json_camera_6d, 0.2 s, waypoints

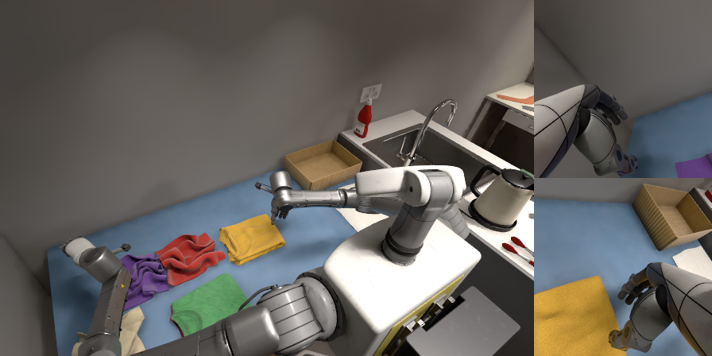R 37 166 1331, -20 90 39, 39 -29 87, 52, tips 13 17 134, 25 85 136, 7 85 135, -11 85 132. L -605 262 1052, -38 53 76, 73 67 -10, 59, tips 12 -13 134, 25 -89 136, 7 -88 135, -11 -90 131. Base. Camera 1081, 5 -75 -66
{"right": {"position": [0.037, 0.166, 1.331], "rotation": [-0.898, -0.329, 0.292, 0.391, -0.290, 0.873], "gripper": 0.052, "thumb": [0.013, 0.017, 0.134], "index": [0.025, 0.085, 0.136], "middle": [0.007, 0.085, 0.135], "ring": [-0.011, 0.085, 0.132]}, "left": {"position": [-0.605, 0.262, 1.052], "rotation": [0.566, -0.516, 0.643, 0.731, 0.675, -0.103], "gripper": 0.059, "thumb": [0.012, -0.013, 0.134], "index": [0.025, -0.089, 0.136], "middle": [0.007, -0.088, 0.135], "ring": [-0.011, -0.090, 0.131]}, "base": [0.000, 0.000, 0.000]}

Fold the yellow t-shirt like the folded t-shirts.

{"right": {"position": [0.035, 0.171, 1.334], "rotation": [-0.825, -0.404, 0.396, 0.521, -0.269, 0.810], "gripper": 0.051, "thumb": [0.013, 0.017, 0.134], "index": [0.025, 0.086, 0.136], "middle": [0.007, 0.085, 0.135], "ring": [-0.011, 0.085, 0.132]}, "left": {"position": [-0.614, 0.265, 1.055], "rotation": [0.552, -0.522, 0.650, 0.731, 0.678, -0.076], "gripper": 0.060, "thumb": [0.013, -0.013, 0.134], "index": [0.025, -0.089, 0.136], "middle": [0.007, -0.088, 0.135], "ring": [-0.011, -0.090, 0.131]}, "base": [0.000, 0.000, 0.000]}
